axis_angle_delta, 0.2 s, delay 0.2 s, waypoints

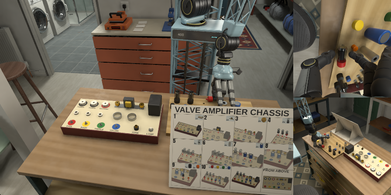R 454 205 47, 29 1 -96, 90 34 27, 41, tips 0 -33 176, 30 123 159, 0 31 178, -30 125 157. Base. Camera 1363 160 708, -74 -29 -61, -33 94 -5

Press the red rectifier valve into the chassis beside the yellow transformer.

position: 0.0 0.0 0.0; rotation: 0.49 -0.46 -0.74 0.1; gripper: 3.0; thumb: 0.0 0.7 0.0; index: 0.0 0.3 -0.2; middle: 0.0 -0.6 0.0; ring: 0.0 0.0 0.0
base: 0.0 0.0 0.0
